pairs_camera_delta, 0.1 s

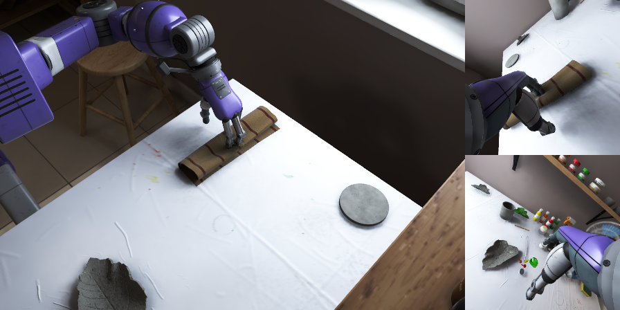R -358 94 595, 0 62 78, 63 61 -48, 96, tips 15 -12 123, 21 106 124, 4 106 125, -13 107 122. L -31 -56 1038, -6 57 82, -69 -62 38, 72, tips 15 -4 124, 24 -89 126, 6 -94 125, -10 -40 66. Base. Camera 1552, 0 -62 -78

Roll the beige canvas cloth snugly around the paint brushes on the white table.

R: position x=+0 y=+0 z=+0 | L: position x=-2 y=-2 z=-1 rotation rx=+0.1 ry=+0.1 rz=+0.0 grip=-2 thumb thumb_x=+0 thumb_y=+0 thumb_z=+0 index index_x=+0 index_y=+0 index_z=-1 middle middle_x=+0 middle_y=+3 middle_z=+0 ring ring_x=+0 ring_y=+0 ring_z=-1
